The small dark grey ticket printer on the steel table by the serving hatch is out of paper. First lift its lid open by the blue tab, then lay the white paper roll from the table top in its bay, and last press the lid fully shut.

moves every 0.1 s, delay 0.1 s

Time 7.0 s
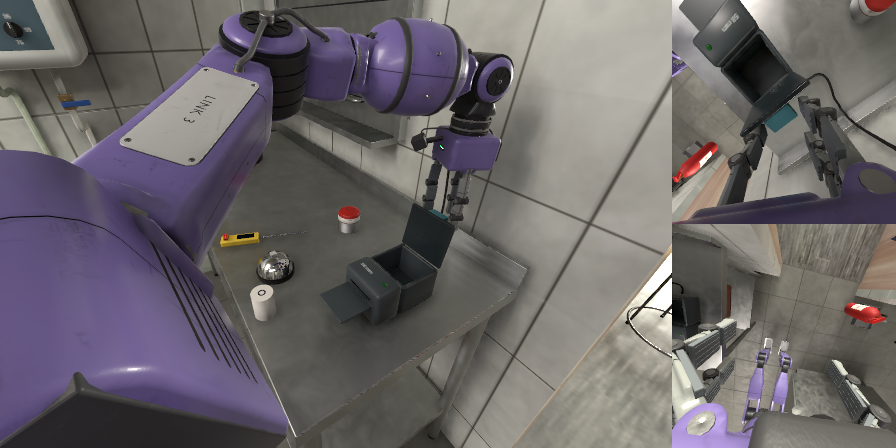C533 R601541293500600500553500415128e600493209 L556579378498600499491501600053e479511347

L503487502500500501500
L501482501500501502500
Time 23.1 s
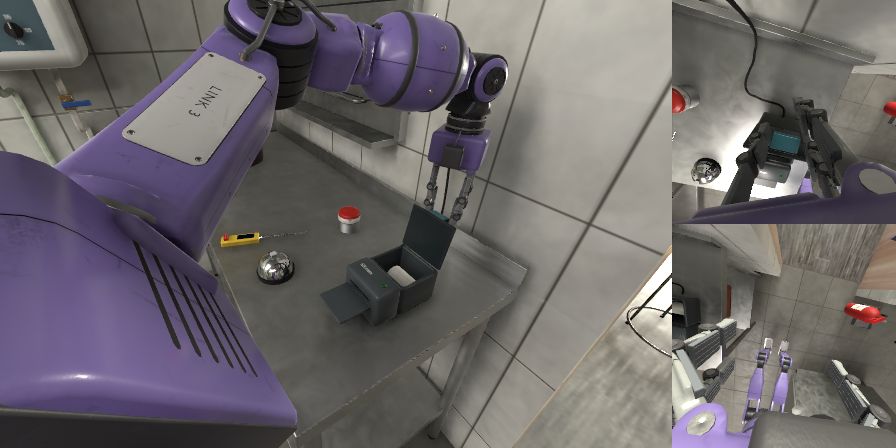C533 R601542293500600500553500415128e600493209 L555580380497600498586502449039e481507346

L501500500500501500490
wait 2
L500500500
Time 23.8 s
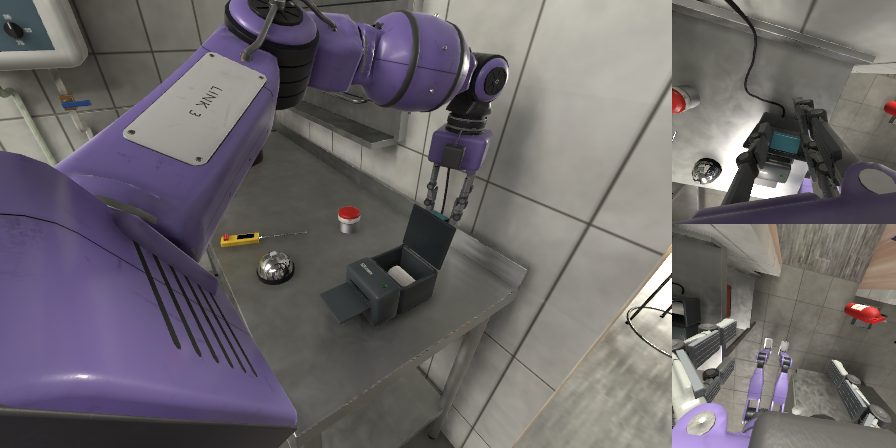C533 R601542293500600500553500415128e600493209 L555580380497600498586502448039e481507346

hold
L501500500
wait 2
L497498499501500497500
L493496496503500495500
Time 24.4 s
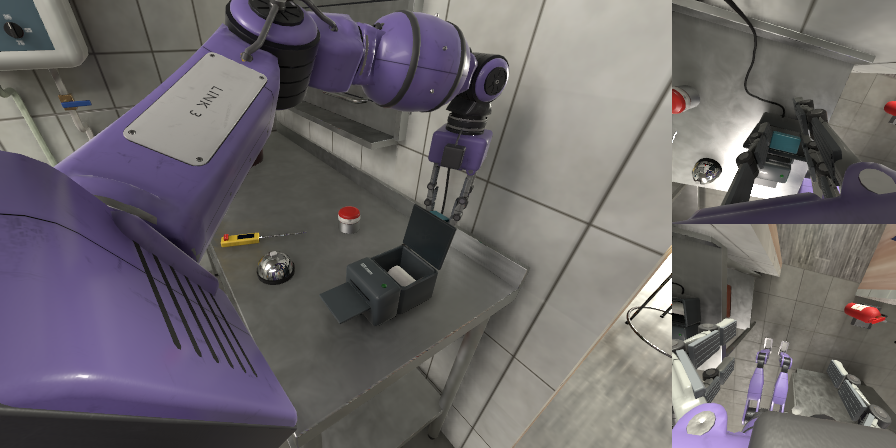C533 R601542293500600500553500415128e600493209 L555580380497600498586502448039e481507346

L487494493505500492500
L482494490506500490500
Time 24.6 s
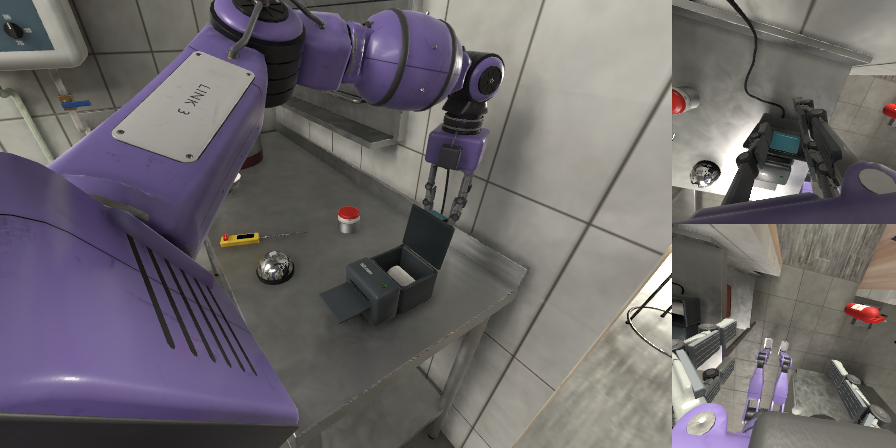C533 R601542293500600500553500415128e600493209 L553579379501600501586500448039e476507346

L478495487507500488500
L476498485508500486500
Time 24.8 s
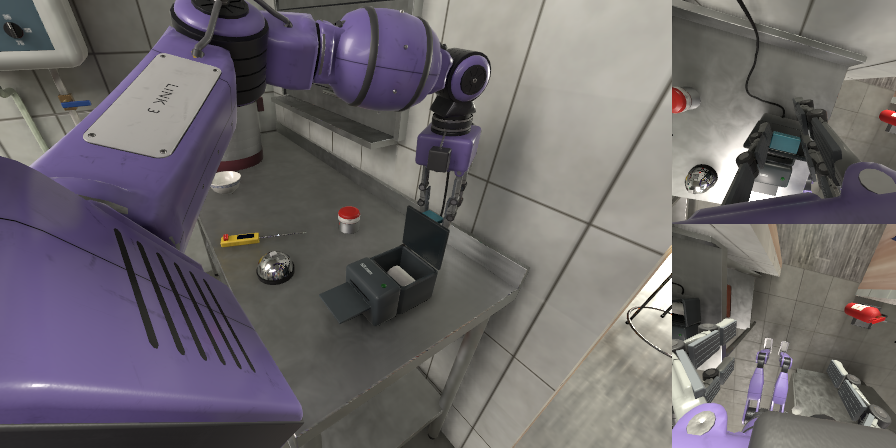C533 R601542293500600500553500415128e600493209 L550578377509599506585495448039e464507347

L476502485508500486500
L477505485508500486500
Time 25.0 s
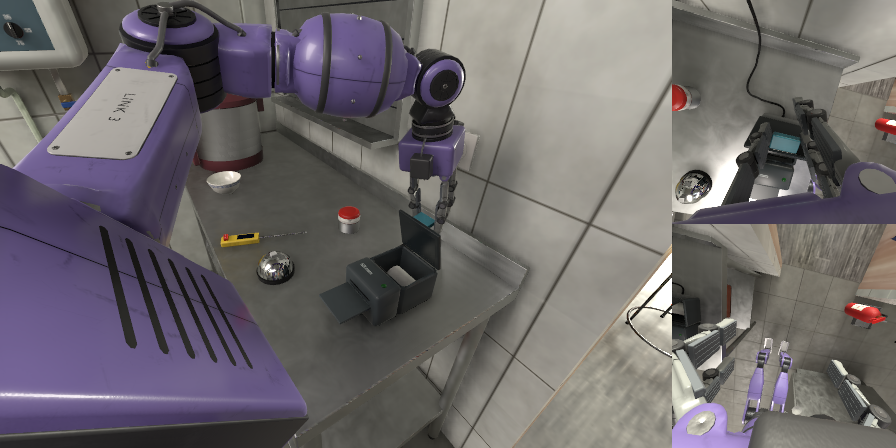C533 R601542293500600500553500415128e600493209 L545577374521597513584489448038e450511348

L478509486509500486500
L479512486509500486500
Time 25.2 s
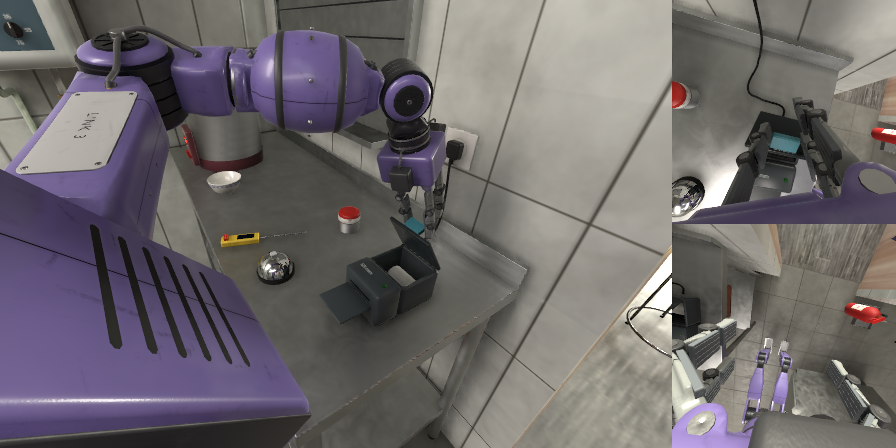C533 R601542293500600500553500415128e600493209 L540578371532593520583483446038e437517346

L481515487508500486500
L482518488508499486500e458524480
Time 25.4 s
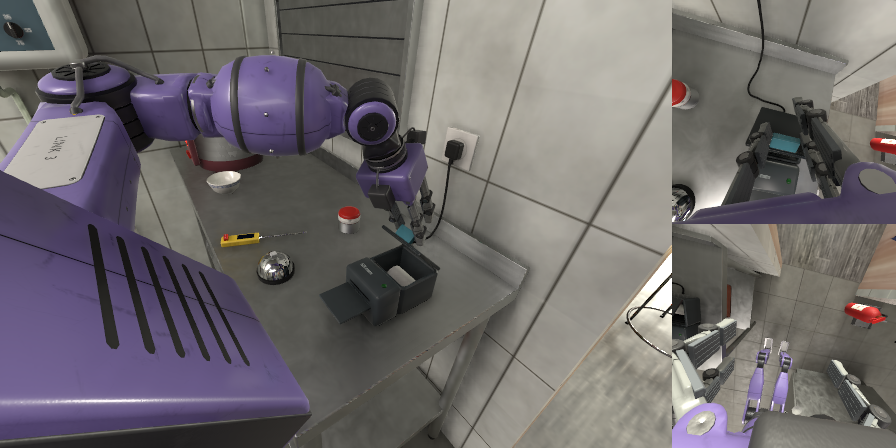C533 R601542293500600500553500415128e600493209 L535580368542587526580478445038e425525343

L485518490508499487500
L489517492507500489500
